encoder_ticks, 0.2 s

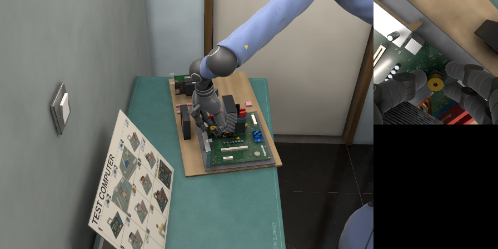R joints 126 -5 -140 70 -62 55 -161, 876 38 865, -12 -10 -99, 75 -67 -3, 23, tips 0 -24 176, 15 22 178, -15 22 178. Torso joints 424. Base. Camera 830 1218 1939, 8 -74 -67, -100 -9 -3
3482,1996,460,2849,1339,2674,216,23,0,-24,176,15,22,178,-15,22,178,424,0,0,2048

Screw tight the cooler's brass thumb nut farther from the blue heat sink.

3482,1996,461,2849,1338,2674,217,15,0,-20,176,15,17,178,-15,17,178,424,0,0,2048
